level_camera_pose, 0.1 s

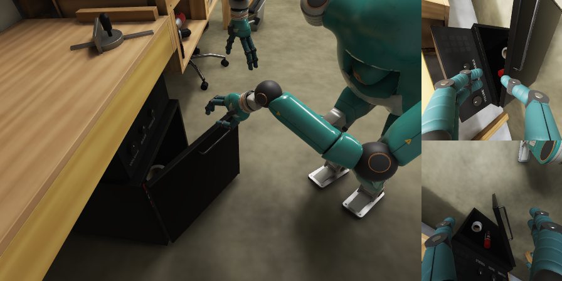R 62 510 943, 0 100 0, 56 0 -83, 126, tips 0 -75 146, 12 74 147, -12 74 147. L -40 582 698, -64 63 43, 47 77 -42, 32, tips 0 25 146, 12 -24 147, -12 -24 147. Camera 1175, -7 70 71, 100 10 0
R515628486500600500556500417126t500500500i500500500m500500500 L490645424436563543547577458032t500500500i500500500m500500500

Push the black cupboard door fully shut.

R515633486500600500556500417126 L490651424436563544548577459031t500501500
